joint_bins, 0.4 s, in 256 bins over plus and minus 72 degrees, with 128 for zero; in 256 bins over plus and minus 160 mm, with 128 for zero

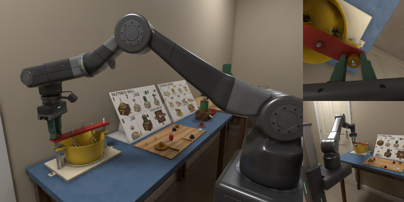R joints -28 68 33 0 79 -5, 732 280 161, 0 0 -100, -54 84 0, 25. Torso joints 495. Base. Camera 33 582 434, 60 -77 -21, -79 -61 0

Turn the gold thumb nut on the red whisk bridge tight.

128 128 127 128 129 214 0 128 128 128 128
